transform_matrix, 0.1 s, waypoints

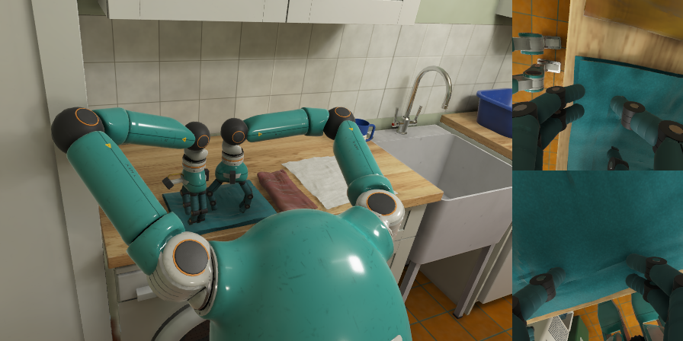R 434 -31 43, -2 -1 -100, -35 -94 1, 62, tips 0 -42 146, 12 37 147, -12 37 146. L 417 90 53, -1 2 -100, 100 7 0, 26, tips 0 22 146, 12 -21 147, -12 -21 147. Camera -459 416 738, 75 -44 -49, -45 -89 10
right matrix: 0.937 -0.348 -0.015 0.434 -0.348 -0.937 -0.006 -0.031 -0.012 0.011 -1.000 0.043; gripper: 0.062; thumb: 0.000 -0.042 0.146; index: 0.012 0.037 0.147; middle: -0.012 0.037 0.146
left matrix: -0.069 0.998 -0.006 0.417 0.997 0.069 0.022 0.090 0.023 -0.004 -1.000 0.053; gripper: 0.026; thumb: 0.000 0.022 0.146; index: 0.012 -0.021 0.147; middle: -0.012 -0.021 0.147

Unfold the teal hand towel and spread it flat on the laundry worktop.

right matrix: 0.881 -0.472 -0.015 0.433 -0.472 -0.881 -0.003 -0.036 -0.012 0.010 -1.000 0.046; gripper: 0.053; thumb: 0.000 -0.039 0.145; index: 0.012 0.029 0.147; middle: -0.012 0.028 0.146
left matrix: -0.050 0.999 -0.003 0.417 0.998 0.050 0.029 0.090 0.029 -0.002 -1.000 0.053; thumb: 0.000 0.022 0.145; index: 0.012 -0.020 0.146
